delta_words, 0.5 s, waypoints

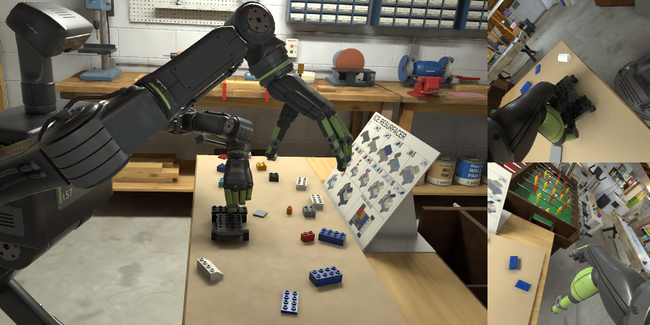R 113 227 692, 0 100 0, 97 0 -24, 96, tips 15 -12 123, 21 106 124, 4 106 125, -13 107 122, -28 104 102. L -12 515 1075, 0 100 1, -2 -1 100, 15, tips 17 -26 107, 17 -67 108, 7 -44 66, -10 -42 58, -22 -41 53. Base. Camera 563, 2 33 94, 100 -5 0

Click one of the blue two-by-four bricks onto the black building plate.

R right 0 L right 7 up 19 near 2 ccw 4 close 1t500499499i500500500m499500507r500501505l500500504 B500500500
